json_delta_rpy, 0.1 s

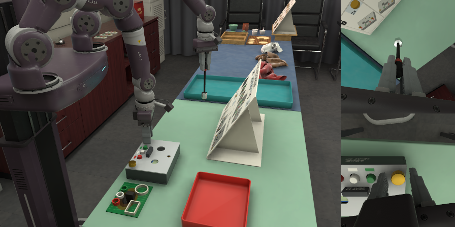R 305 35 867, 0 0 -100, -9 100 0, 40. L 496 358 1037, 0 0 -100, -89 -45 0, 13. Base. Camera 558 -917 1451, -15 88 -45, 99 15 -3

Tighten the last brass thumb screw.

{"right": {"rotation": {"roll": 0.0, "pitch": 0.1, "yaw": 1.4}, "grip": 0.02}, "left": {"grip": 0.00}}
